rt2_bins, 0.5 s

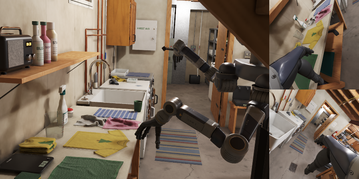R 251 -749 422, -10 -36 -93, -23 -90 37, 96, tips 15 -12 123, 21 106 124, 4 106 125, -13 107 122, -28 104 102. L 570 93 150, 15 4 -99, -50 86 -5, 96, tips 15 12 123, 21 -106 124, 4 -106 125, -13 -107 122, -28 -104 102. Base. Camera 809 1398 673, -12 -97 -20, -99 11 4

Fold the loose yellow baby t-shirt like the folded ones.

0 128 128 128 128 128 128 0 128 128 128 128 128 128 128 128 128 128 128 128 128 128 128 125 131 116 129 131 118 0 128 128 128 128 128 128 128 128 128 128 128 128 128 128 128 128 128 128
